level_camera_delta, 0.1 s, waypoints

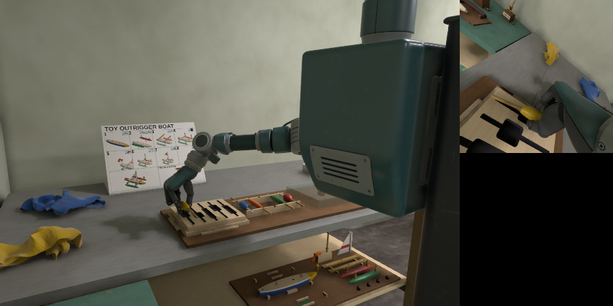R -155 370 934, 3 100 -3, -88 1 -47, 7, tips 15 23 124, 18 44 123, 6 44 66, -10 42 59, -21 40 54. Base. Camera 422, 0 20 98, 100 -1 0

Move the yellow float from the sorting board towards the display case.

R497501499501500501493t501509499i500497499m500500500r500499501l500500500 B500500500
